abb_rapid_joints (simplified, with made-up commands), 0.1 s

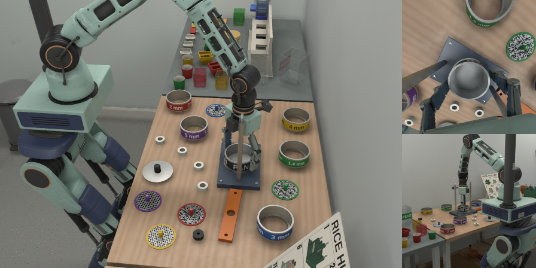R joints -12 51 -23 95 28 40 -70, 552 -42 49, -1 0 -100, 72 -70 -1, 108. Torso joints 355. Base. Camera 568 -1011 934, -11 76 -64, 99 12 -2
MoveAbsJ [-11.8,51.2,-22.5,95.2,27.5,39.9,-70.5], v10, fine, tool0;
g_MoveTo 108.3;
Set_torso [354.6];
Set_base [0.0,0.0,0.0];

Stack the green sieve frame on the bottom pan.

MoveAbsJ [-12.7,49.2,-23.7,95.7,27.0,41.7,-70.1], v80, fine, tool0;
Set_base [0.0,-0.1,0.0];
